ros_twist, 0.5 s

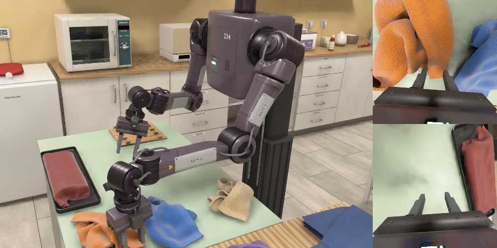R 446 -119 891, 26 0 -97, 93 -26 25, 50. L 559 277 818, -7 0 -100, -98 -20 7, 41. Base. Camera 793 1031 1482, -42 -82 -38, -89 45 2

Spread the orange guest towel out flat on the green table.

right_twist: {linear: {x: 0.000, y: 0.000, z: 0.000}, angular: {x: 0.00, y: 0.00, z: 0.00}}
right_gripper: {position: 0.050}
left_twist: {linear: {x: 0.000, y: 0.002, z: 0.000}, angular: {x: 0.00, y: 0.00, z: 0.01}}
left_gripper: {position: 0.033}
cmd_vel: {linear: {x: 0.000, y: 0.000}, angular: {z: 0.000}}
